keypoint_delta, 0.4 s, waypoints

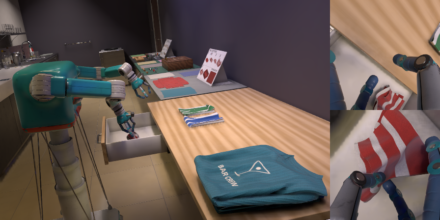R -267 604 1655, 35 94 7, -92 35 -17, 0, tips 0 -8 122, 75 0 122, 0 5 119, -75 0 122. L -171 449 1898, 53 85 8, 83 -53 15, 36, tips 0 25 123, 96 0 109, 0 -24 123, -95 0 110. Base. Camera 1357, -3 29 96, 99 11 0

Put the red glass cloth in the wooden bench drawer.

R465538494494503499494502499t500525479i500500500m500471473r500500500 L500500500i500500500m500500500r498500498
